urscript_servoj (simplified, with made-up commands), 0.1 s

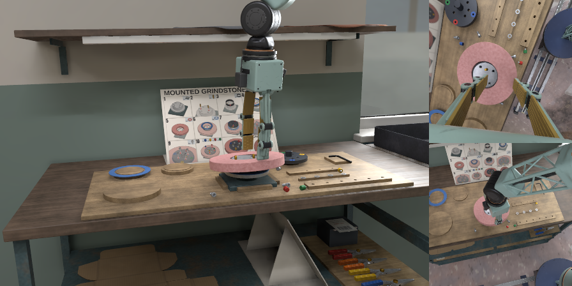R joints -47 28 113 -6 35 133, 522 505 134, 10 2 -99, -98 -16 -10, 79. Torso joints 25. Base. Camera -508 852 381, 95 -21 -21, -23 -97 -3
servoj([-0.8286, 0.4869, 1.9674, -0.1098, 0.6082, 2.3268])
rq_move(141)
set_torso([0.025])
set_base([0.000, 0.000, 0.0000])

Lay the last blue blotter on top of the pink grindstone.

servoj([-0.8241, 0.4991, 1.9576, -0.1133, 0.6015, 2.3251])
set_base([0.000, 0.000, -0.0003])
